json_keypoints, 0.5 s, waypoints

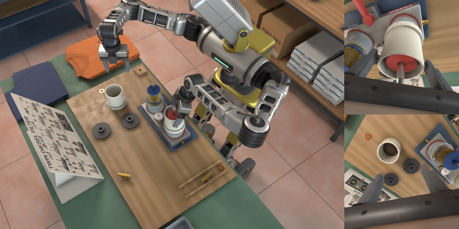R 419 -303 266, 0 0 -100, -73 68 0, 76. L 357 -13 174, 27 -21 -94, 63 78 0, 93. Base. Camera 849 550 1262, -37 -43 -82, -74 67 -2
{"right": {"points": [418.6, -303.8, 386.2, 453.5, -336.2, 266.1, 383.6, -270.7, 266.3]}, "left": {"points": [324.5, 12.4, 287.0, 392.5, 30.8, 174.6, 321.7, -57.5, 174.3]}, "base": [0.0, 0.0, 0.000]}

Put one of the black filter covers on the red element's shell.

{"right": {"points": [440.6, -338.4, 386.1, 478.7, -379.5, 265.9, 402.1, -296.6, 266.3]}, "left": {"points": [327.7, 5.1, 337.2, 391.8, 28.9, 223.5, 326.3, -63.3, 223.6]}}
